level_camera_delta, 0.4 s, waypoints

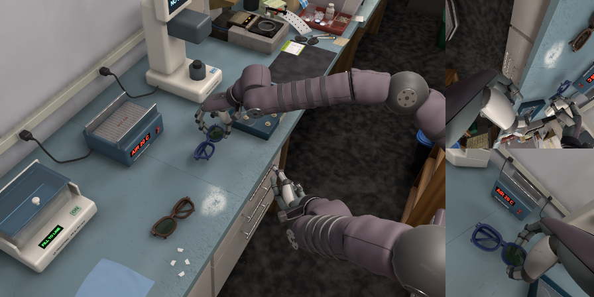R -20 919 921, -2 100 2, -92 -3 39, 47, tips 15 10 140, 23 72 140, 6 73 140, -9 35 58, -22 35 52. L 141 874 712, -37 -5 93, 2 -100 -5, 18, tips 15 -18 139, 15 -67 141, 7 -35 80, -9 -32 70, -22 -32 62. Camera 1891, 0 73 68, 100 0 0

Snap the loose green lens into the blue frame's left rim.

R578465459499500499485t502533493i498482495m500484494r500501499l499501499 L469510577500500500499t500500500i500500500m500500500r500500500l500500500
